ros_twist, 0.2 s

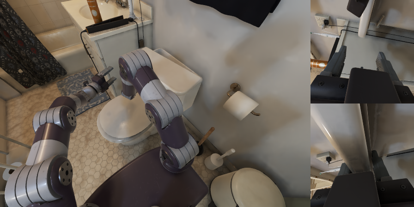R 553 -376 288, 53 -84 -7, -1 8 -100, 41. L 635 -178 295, 42 -91 -2, 0 2 -100, 69. Camera 1 -44 803, 48 -34 -81, -58 -81 0

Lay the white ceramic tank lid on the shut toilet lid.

right_twist: {linear: {x: -0.016, y: 0.102, z: -0.002}, angular: {x: -0.04, y: 0.03, z: 0.15}}
right_gripper: {position: 0.032}
left_twist: {linear: {x: -0.001, y: -0.005, z: 0.000}, angular: {x: 0.00, y: 0.00, z: 0.00}}
left_gripper: {position: 0.069}
